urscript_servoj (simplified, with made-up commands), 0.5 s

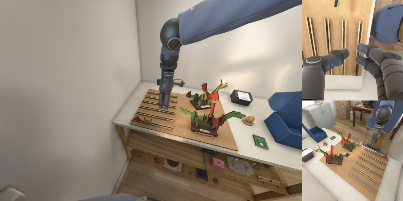R joints 130 12 -112 118 -61 30 14, 581 76 185, -3 -1 -100, -100 -2 3, 14, tips 0 -19 177, 15 18 178, -15 17 178. Torso joints 574. Base. Camera 137 22 580, 73 23 -64, 29 -96 0
servoj([2.2612, 0.2146, -1.9617, 2.0542, -1.0603, 0.5173, 0.2434])
rq_move(232)
set_thumb([0.000, -0.019, 0.177])
set_index([0.015, 0.018, 0.178])
set_middle([-0.015, 0.017, 0.178])
set_torso([0.574])
set_base([0.000, 0.000, 0.0000])

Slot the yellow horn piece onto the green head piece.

servoj([2.1760, 0.0568, -1.9226, 2.0205, -1.0273, 0.4256, 0.3900])
set_index([0.015, 0.017, 0.178])
set_torso([0.573])
set_base([0.000, 0.000, -0.0001])
